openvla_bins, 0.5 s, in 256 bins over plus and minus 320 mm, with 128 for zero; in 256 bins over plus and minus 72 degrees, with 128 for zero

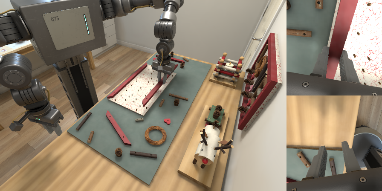R -357 144 623, 0 74 67, -97 -17 19, 29. L 106 -83 886, 0 74 67, -86 -35 38, 21. Base. Camera 630, 0 -74 -68

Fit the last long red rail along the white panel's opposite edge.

128 128 128 128 128 128 68 128 134 132 128 128 128 0 128 128 128
